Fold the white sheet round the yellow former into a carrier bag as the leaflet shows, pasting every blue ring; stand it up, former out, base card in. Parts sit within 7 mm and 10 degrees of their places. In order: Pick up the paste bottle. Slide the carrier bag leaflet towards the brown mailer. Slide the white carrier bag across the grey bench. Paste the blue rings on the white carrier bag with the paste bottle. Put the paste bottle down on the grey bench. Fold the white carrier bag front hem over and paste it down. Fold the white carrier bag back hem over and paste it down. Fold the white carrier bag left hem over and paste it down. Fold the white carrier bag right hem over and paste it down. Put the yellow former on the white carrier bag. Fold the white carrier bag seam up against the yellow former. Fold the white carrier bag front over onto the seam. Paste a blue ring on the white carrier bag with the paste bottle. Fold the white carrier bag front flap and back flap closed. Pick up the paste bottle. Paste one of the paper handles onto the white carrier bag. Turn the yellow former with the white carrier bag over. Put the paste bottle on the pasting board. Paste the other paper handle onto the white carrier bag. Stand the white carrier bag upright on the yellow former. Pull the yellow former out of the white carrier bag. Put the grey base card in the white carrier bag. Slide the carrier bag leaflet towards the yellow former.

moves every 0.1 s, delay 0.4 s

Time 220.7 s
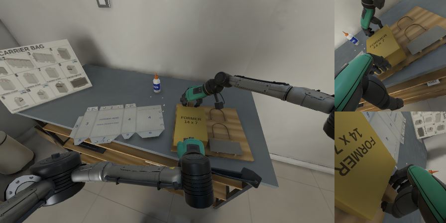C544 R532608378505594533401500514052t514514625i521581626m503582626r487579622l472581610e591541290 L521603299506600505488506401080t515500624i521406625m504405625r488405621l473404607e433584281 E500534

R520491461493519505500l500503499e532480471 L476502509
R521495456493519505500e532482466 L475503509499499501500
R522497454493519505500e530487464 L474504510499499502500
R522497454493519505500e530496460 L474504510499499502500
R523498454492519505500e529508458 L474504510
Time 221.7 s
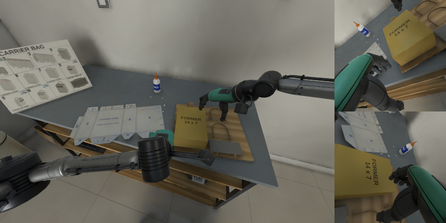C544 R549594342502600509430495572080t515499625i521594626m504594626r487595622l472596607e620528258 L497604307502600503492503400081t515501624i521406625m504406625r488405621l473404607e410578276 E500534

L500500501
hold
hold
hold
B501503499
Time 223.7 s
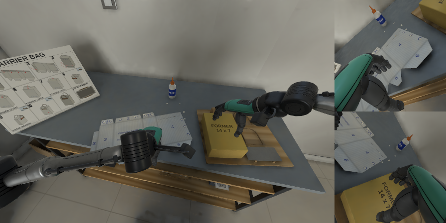C544 R555594329499600502445497584080t515499625i521594626m504594626r487595622l472596607e622531247 L490605310500600502493502400081t515501624i521406625m504406625r488405621l473404607e402577276 E500534

B522558481
B520553483
B517547485
B515541487
B512534490
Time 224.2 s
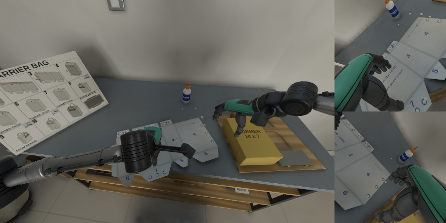C545 R555594329499600502445498584080t515499625i521594626m504594626r487595622l472596607e623531246 L491605309500600502493502400081t515501624i521406625m504406625r488405621l473404607e403577275 E500534

B509525492
B506517495
B503508497
hold
hold
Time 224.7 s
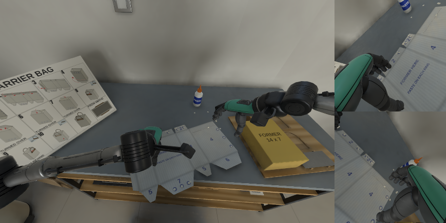C545 R555594329499600502445498584080t515499625i521594626m504594626r487595622l472596607e625531246 L491605309500600502493502400081t515501624i521406625m504406625r488405621l473404607e405577274 E500534

hold
hold
R497512501 L498507500
R497525501500499500500 L497514499500499500500
R497532501 L497517499
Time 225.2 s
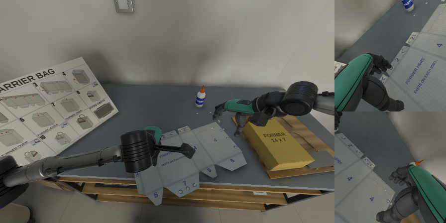C544 R555594329499600502445497584080t515499625i521594626m504594626r487595622l472596607e625531246 L490605310500600502493502400081t515501624i521406625m504406625r488405621l473404607e405577273 E500534

R497531501 L498517500
R496531500500499501500 L498517500500499500500
R497531500 L498517499
R498530500 L499517499
R499529500 L499517500
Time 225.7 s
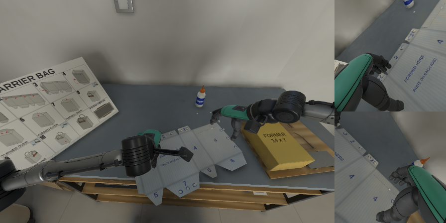C544 R554606330499600502445498583080t515499625i521594626m504594626r487595622l472596607e624533251 L489611309500600502494502400081t515501624i521406625m504406625r488405621l473404607e404578271 E500534

R500523500 L499516500
R500515500 L500513499
R501509499t500502500i500501500 L500507499
Rt500508501i500498500m501499500 L500505499500500500500
Rt501513501i500495500m501498500 Lt501500501
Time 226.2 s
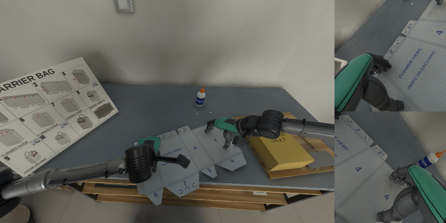C544 R553621330498600502444497583081t515498624i521594626m504594626r487595622l472596607e621536256 L489620309500600502495502400081t515501624i521406625m504406625r488405621l473404607e403581267 E500534

Rt501514501m501497500
Rt501511501i500498500m501498500 L500505500
R501506499t501509501i500501500
R501504500t501507501m500499501e502506496 L499504502
R499503503501503500500t501505501i500502500e501508499 L496504511501503500500t502500500e493493501
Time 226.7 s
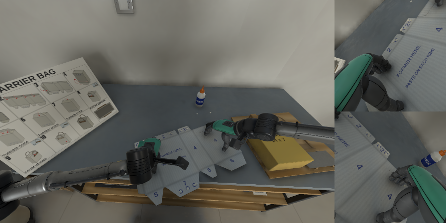C544 R553621331499600502444498583080t514497624i521591626m503594625r487595622l472596607e621536258 L489621310501600502495502400080t514501624i521406625m504406625r488405621l473404607e403581268 E500534

R497503506501507500500t501504501e498507503 L491504521501507500500t502499500
R495503509500509501500i500502500m500501500 L488503528501508501500m500497501
R495503510500509501500 L488503530501508500500t499494501m500496501
R494504509500509500500t501504501 L488503530500508500500
R493503509500509500500t501505501 L488503529500509500500t498493500m500495500
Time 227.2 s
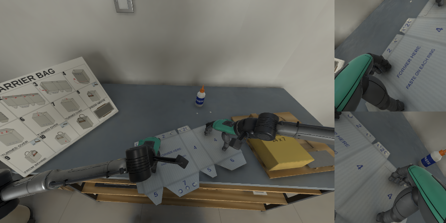C544 R552621331499600502446498584079t514498624i521592626m504592625r487595622l472596607e621538258 L488621312501600502492502400083t516504624i521406625m504408625r488405621l473404607e401578268 E500534

R493503508500508500500t501509501i500498500m500500501 L488504530500509500500t498493500
R493503508501508500500t502513501i500496500m500499500 L489504530500508500500m500495500
R492503508500509500500t502513501i500496500m500498500 L489503529501508500500t497494501m500496501
R491504509500509500500t502511501 L489503529501508500500t497494501
R491504509501509500500t503498500i500505500m500502501 L489504529500508500500
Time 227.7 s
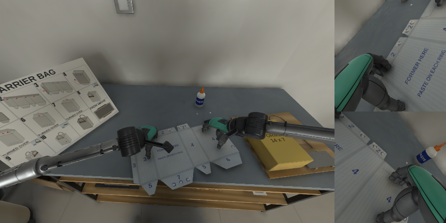C544 R549622336499600502460498592081t514497624i521593626m504593625r487595622l472596607e618540263 L483621327500600502476502403081t517502624i521406625m504407625r488405621l473404607e397573269 E500534

R491504508501508500500m500503501 L489504527500508500500m500499500e499492506
R494504505501505501500t504497499m500504500 L492504518t497495500m499500500e498494504
Rt504499500 L496504508501502500500
R500504500500501500500t505500500m500505500 Lm499501500
Lt497495501
